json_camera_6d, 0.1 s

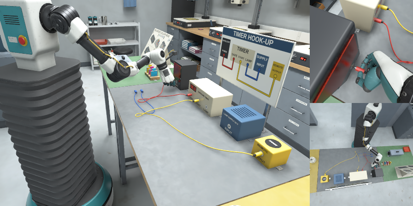R 112 -130 1415, 22 43 88, 36 80 -48, 2, tips 20 34 106, 19 57 108, 6 45 62, -10 43 55, -22 42 50. Base. Camera 567, 1 -89 -46
{"arm": {"position": [0.112, -0.130, 1.415], "rotation": [0.905, -0.424, -0.018, 0.363, 0.797, -0.483], "gripper": 0.002, "thumb": [0.020, 0.034, 0.106], "index": [0.019, 0.057, 0.108], "middle": [0.006, 0.045, 0.062], "ring": [-0.010, 0.043, 0.055], "little": [-0.022, 0.042, 0.050]}, "base": [0.000, 0.000, 0.000]}

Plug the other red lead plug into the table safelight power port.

{"arm": {"position": [0.117, -0.130, 1.416], "rotation": [0.907, -0.419, -0.024, 0.356, 0.798, -0.486], "gripper": 0.000, "thumb": [0.021, 0.042, 0.102], "index": [0.021, 0.048, 0.103], "middle": [0.007, 0.045, 0.063], "ring": [-0.010, 0.043, 0.055], "little": [-0.021, 0.042, 0.050]}, "base": [0.000, 0.000, 0.000]}
